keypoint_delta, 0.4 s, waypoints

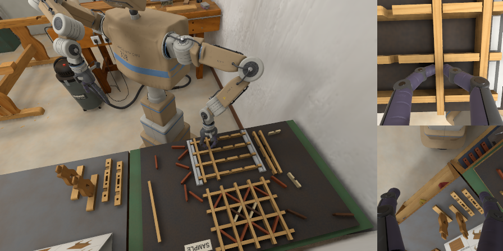R -461 543 614, 0 100 0, 84 0 -54, 126, tips 0 -74 146, 0 74 147. L 82 839 489, 4 97 -25, -98 -1 -20, 5, tips 0 10 145, 0 -12 146. Base. Camera 881, -3 79 61, 100 4 0

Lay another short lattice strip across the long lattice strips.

R500500500 L500500500506500501496500499t500499500i500501500
